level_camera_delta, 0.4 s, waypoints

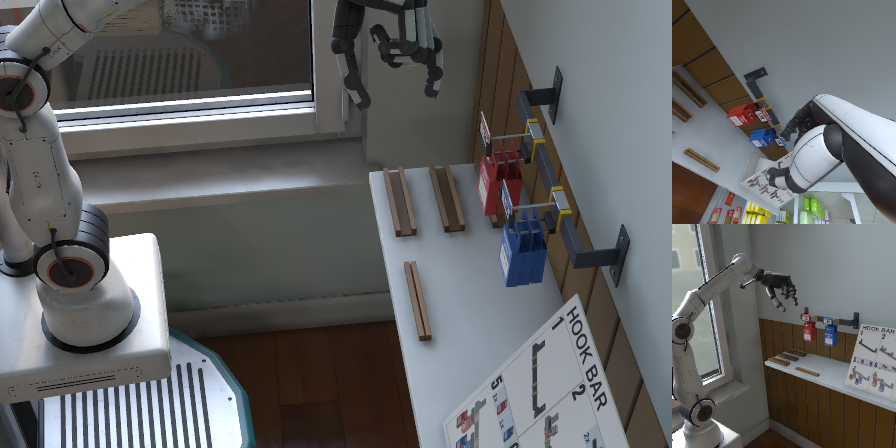R 71 899 1110, 17 84 -52, 99 -15 9, 46, tips 21 20 176, 21 112 178, 8 62 105, -14 57 94, -30 55 84. Base. Camera 2085, -1 72 69, 100 1 0

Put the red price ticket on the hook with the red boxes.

done
